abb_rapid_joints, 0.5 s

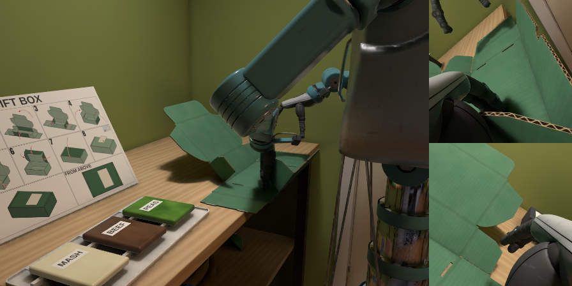R joints 3 44 -23 117 29 -49 33, 429 -220 904, 11 25 -96, 98 15 15, 96, tips 15 -12 123, 21 106 124, 4 106 125. L joints 41 32 -82 100 33 -41 15, 358 24 816, 1 -3 -100, -49 87 -3, 65, tips 14 -5 124, 21 -87 125, 4 -83 124. Torso joints 398. Base. Camera -160 946 1181, 59 -77 -24, -80 -61 0
T_ROB_R: MoveAbsJ [3.4,43.5,-22.7,116.8,28.7,-48.8,32.6], vmax, fine, tool0;
T_ROB_R: g_MoveTo 96.0;
T_ROB_R: Set_thumb [15.2,-12.1,122.9];
T_ROB_R: Set_index [21.5,106.0,124.1];
T_ROB_R: Set_middle [3.7,106.2,125.4];
T_ROB_L: MoveAbsJ [40.9,31.6,-81.8,100.5,32.6,-40.7,15.0], vmax, fine, tool0;
T_ROB_L: g_MoveTo 64.6;
T_ROB_L: Set_thumb [13.9,-5.1,124.4];
T_ROB_L: Set_index [21.2,-86.6,125.2];
T_ROB_L: Set_middle [3.9,-82.9,124.4];
Set_torso [397.6];
Set_base [0.0,0.0,0.0];

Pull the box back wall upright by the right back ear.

T_ROB_R: MoveAbsJ [8.8,42.4,-22.3,103.3,42.9,-44.0,30.4], vmax, fine, tool0;
T_ROB_R: Set_thumb [15.1,-11.4,123.6];
T_ROB_R: Set_index [21.5,106.2,124.4];
T_ROB_R: Set_middle [3.7,106.0,125.4];
T_ROB_L: MoveAbsJ [40.5,31.1,-82.4,98.7,32.6,-40.4,14.5], vmax, fine, tool0;
T_ROB_L: g_MoveTo 49.5;
T_ROB_L: Set_thumb [14.9,-14.2,124.3];
T_ROB_L: Set_index [21.2,-83.7,125.1];
T_ROB_L: Set_middle [3.8,-82.9,125.4];
Set_base [0.1,0.1,0.0];
